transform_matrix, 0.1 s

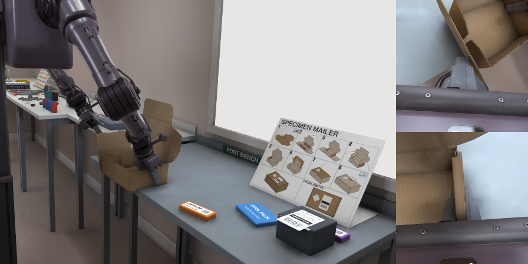R 417 -146 23, 41 0 -91, 2 -100 0, 9. L 345 175 122, 34 -59 -74, -55 -76 35, 0. Base. Camera -266 -1240 505, 61 76 -22, 79 -61 6
right matrix: 0.912 0.015 0.410 0.417 0.015 -1.000 0.004 -0.146 0.411 0.002 -0.912 0.023; gripper: 0.009
left matrix: 0.760 -0.553 0.340 0.345 -0.289 -0.757 -0.586 0.175 0.582 0.347 -0.736 0.122; gripper: 0.000
base: 0.000 0.000 0.000

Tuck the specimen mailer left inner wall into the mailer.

right matrix: 0.905 0.023 0.424 0.417 0.023 -1.000 0.005 -0.146 0.424 0.005 -0.906 0.020; gripper: 0.006
left matrix: 0.828 -0.415 0.378 0.356 -0.187 -0.839 -0.511 0.172 0.529 0.352 -0.772 0.124; gripper: 0.016
